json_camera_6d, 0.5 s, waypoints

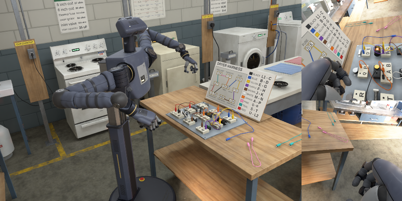R -1 130 1237, 15 74 66, 98 -2 -21, 13, tips 17 27 106, 17 67 108, 6 44 74, -10 40 66, -22 39 60. L 299 -201 1976, -8 99 9, -86 -12 49, 14, tips 17 -27 106, 17 -67 108, 6 -44 74, -10 -40 66, -22 -39 60. Base. Camera 865, -8 -92 -38
{"right": {"position": [-0.001, 0.130, 1.237], "rotation": [0.138, -0.676, 0.723, 0.978, -0.020, -0.206], "gripper": 0.013, "thumb": [0.017, 0.027, 0.106], "index": [0.017, 0.067, 0.108], "middle": [0.006, 0.044, 0.074], "ring": [-0.010, 0.040, 0.066], "little": [-0.022, 0.039, 0.060]}, "left": {"position": [0.299, -0.201, 1.976], "rotation": [-0.501, 0.034, -0.865, -0.861, -0.115, 0.495], "gripper": 0.014, "thumb": [0.017, -0.027, 0.106], "index": [0.017, -0.067, 0.108], "middle": [0.006, -0.044, 0.074], "ring": [-0.010, -0.040, 0.066], "little": [-0.022, -0.039, 0.060]}, "base": [0.000, 0.000, 0.000]}

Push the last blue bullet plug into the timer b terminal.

{"right": {"position": [0.006, 0.133, 1.236], "rotation": [0.140, -0.678, 0.722, 0.979, -0.013, -0.202], "gripper": 0.013, "thumb": [0.016, 0.027, 0.106], "index": [0.018, 0.067, 0.107], "middle": [0.006, 0.044, 0.074], "ring": [-0.010, 0.040, 0.066], "little": [-0.021, 0.039, 0.059]}, "left": {"position": [0.307, -0.198, 1.974], "rotation": [-0.499, 0.033, -0.866, -0.862, -0.123, 0.492], "gripper": 0.014, "thumb": [0.016, -0.027, 0.107], "index": [0.017, -0.067, 0.108], "middle": [0.006, -0.044, 0.074], "ring": [-0.010, -0.040, 0.065], "little": [-0.021, -0.040, 0.060]}, "base": [0.061, 0.000, -0.009]}
